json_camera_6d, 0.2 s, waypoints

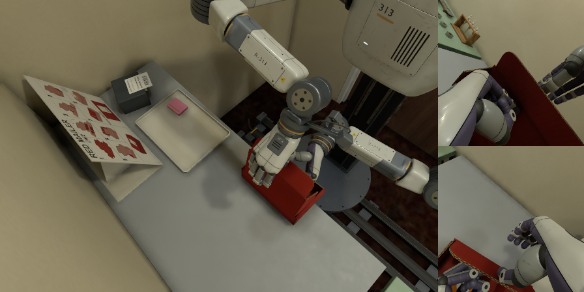R 141 63 714, 14 41 90, -71 68 -20, 50, tips 15 17 124, 21 82 125, 4 83 125, -13 83 122, -27 85 109. L 165 77 773, -97 24 -4, -22 -84 50, 0, tips 21 -44 80, 18 -42 123, 6 -43 74, -10 -40 66, -23 -39 60. Base. Camera 1725, -8 -47 -88
{"right": {"position": [0.141, 0.063, 0.714], "rotation": [0.693, 0.608, -0.388, -0.707, 0.678, -0.201], "gripper": 0.050, "thumb": [0.015, 0.017, 0.124], "index": [0.021, 0.082, 0.125], "middle": [0.004, 0.083, 0.125], "ring": [-0.013, 0.083, 0.122], "little": [-0.027, 0.085, 0.109]}, "left": {"position": [0.165, 0.077, 0.773], "rotation": [-0.091, -0.495, -0.864, -0.224, -0.835, 0.502], "gripper": 0.000, "thumb": [0.021, -0.044, 0.080], "index": [0.018, -0.042, 0.123], "middle": [0.006, -0.043, 0.074], "ring": [-0.010, -0.040, 0.066], "little": [-0.023, -0.039, 0.060]}, "base": [0.000, 0.000, 0.000]}

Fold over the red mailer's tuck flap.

{"right": {"position": [0.148, 0.064, 0.729], "rotation": [0.694, 0.608, -0.385, -0.705, 0.681, -0.196], "gripper": 0.060, "thumb": [0.016, 0.008, 0.125], "index": [0.021, 0.082, 0.125], "middle": [0.004, 0.083, 0.125], "ring": [-0.013, 0.082, 0.122], "little": [-0.027, 0.085, 0.109]}, "left": {"position": [0.163, 0.081, 0.777], "rotation": [-0.095, -0.495, -0.864, -0.225, -0.834, 0.503], "gripper": 0.000, "thumb": [0.021, -0.044, 0.081], "index": [0.017, -0.049, 0.125], "middle": [0.006, -0.044, 0.074], "ring": [-0.010, -0.040, 0.066], "little": [-0.022, -0.039, 0.060]}, "base": [0.000, 0.000, 0.000]}
